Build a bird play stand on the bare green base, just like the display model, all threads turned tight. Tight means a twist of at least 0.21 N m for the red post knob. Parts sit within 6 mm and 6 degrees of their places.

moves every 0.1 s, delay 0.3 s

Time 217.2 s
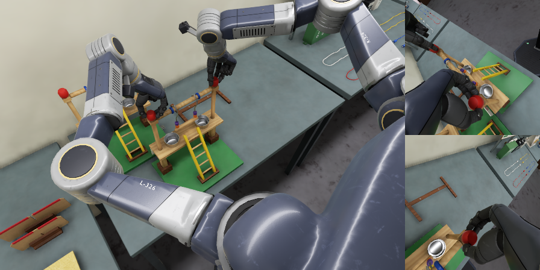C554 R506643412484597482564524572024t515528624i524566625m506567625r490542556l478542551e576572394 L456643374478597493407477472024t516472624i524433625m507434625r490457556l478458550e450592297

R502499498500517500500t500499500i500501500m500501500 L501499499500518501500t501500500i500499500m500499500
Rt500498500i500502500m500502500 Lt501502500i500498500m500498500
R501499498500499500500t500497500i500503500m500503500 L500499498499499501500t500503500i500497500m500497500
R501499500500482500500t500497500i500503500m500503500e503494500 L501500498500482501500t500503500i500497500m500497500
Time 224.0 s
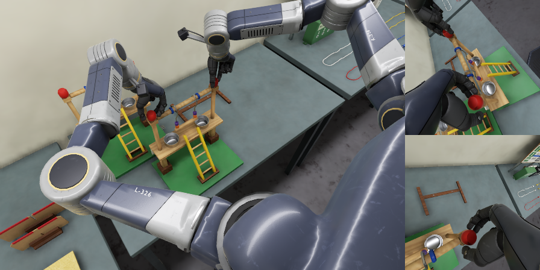C554 R506644412495597476519525595033t515523624i524571625m507571625r490542559l478541553e580570395 L456643374484597482434475429034t515478625i524429625m506429626r490459563l478460556e448591292

R500499499500451501500e520514507 L500499499500448500500r500501501l501500501e502477498
R500500498500451501500r500500502l501499503 L501499499500448499500r500501501
R501499498500451500500i499501500e512522506 L501499499501448500500e507477511
R501500498500450500500 L500500498500448500500l500501501
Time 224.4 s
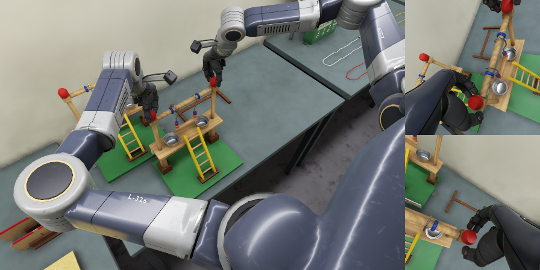C554 R506644412516597481440525576033t515523624i524571625m507571625r490540564l478540558e593573399 L456643374504597476516476404034t515478625i524429625m506429626r490459565l478460558e446581283

R500500498500449500500e499525503 L500499498500447500500e511484521
R501500498500448500500 L500499498500446500500
R501499497500446500500e483520500 L500499498500444500500e514494528
R501500497500445500500 L501499498500443500500
